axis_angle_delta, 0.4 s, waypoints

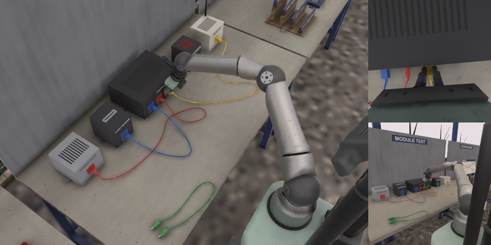R 720 -208 56, 34 0 -94, -1 -100 0, 15. Camera 73 654 1217, 34 -51 -79, -83 -56 1

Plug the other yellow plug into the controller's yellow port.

position: -0.1 0.0 0.0; rotation: 0.05 -0.99 -0.10 0.2; gripper: 2.7
